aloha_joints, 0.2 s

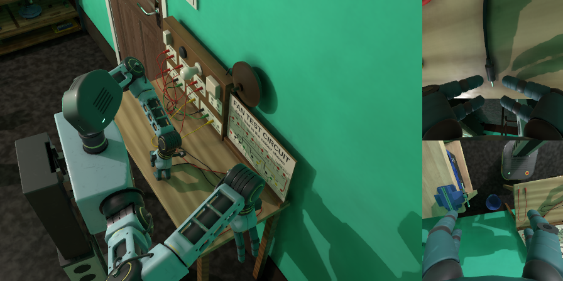R joints 23 126 4 117 -46 98 114, 315 -355 436, 0 0 -100, 0 100 0, 112, tips 19 -66 131, 19 66 131, -19 66 131, -19 -66 131. L joints 68 51 -111 123 67 -80 165, 254 201 8, -23 18 -95, -9 -98 -16, 25, tips 19 21 109, 19 -20 109, -19 -20 109, -19 20 109. Torso joints 744. Base. Camera 52 -763 1382, 26 58 -77, 92 -39 2
[1.181, 0.885, -1.943, 2.154, 1.165, -1.404, 2.879, 0.22, 0.019, 0.021, 0.109, 0.019, -0.020, 0.109, -0.019, -0.020, 0.109, -0.019, 0.020, 0.109, 0.400, 2.199, 0.069, 2.040, -0.810, 1.719, 1.989, 1.00, 0.019, -0.066, 0.131, 0.019, 0.066, 0.131, -0.019, 0.066, 0.131, -0.019, -0.066, 0.131, 0.744, 0.000, 0.000, 0.000]

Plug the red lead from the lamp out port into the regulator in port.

[1.224, 0.977, -1.936, 2.284, 1.097, -1.376, 2.876, 0.22, 0.019, 0.020, 0.109, 0.019, -0.020, 0.109, -0.019, -0.021, 0.110, -0.019, 0.020, 0.109, 0.400, 2.199, 0.069, 2.039, -0.809, 1.720, 1.989, 1.00, 0.019, -0.066, 0.131, 0.019, 0.066, 0.131, -0.019, 0.066, 0.131, -0.019, -0.066, 0.131, 0.744, 0.000, 0.000, 0.000]
